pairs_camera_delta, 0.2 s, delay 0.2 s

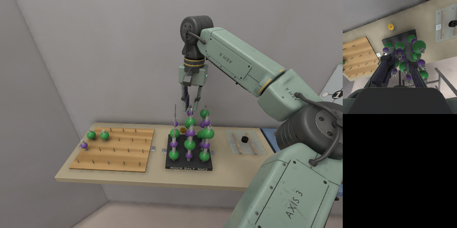R 71 -32 579, 1 81 58, 94 20 -28, 22. Camera 501, 0 -81 -58

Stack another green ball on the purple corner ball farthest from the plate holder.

position x=+0 y=-3 z=-2 grip=+8
